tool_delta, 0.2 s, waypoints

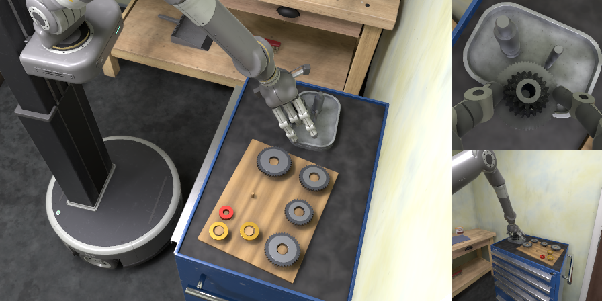R 209 1132 879, 51 86 8, 13 2 -99, 56, tips 0 -39 176, 30 108 170, 0 41 179, -30 94 176. Base. Camera 1210, 0 84 54, 100 0 0

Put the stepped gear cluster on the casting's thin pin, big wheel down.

R504500488497508498444t500527492i500500499m500458487r500500500 B501500500
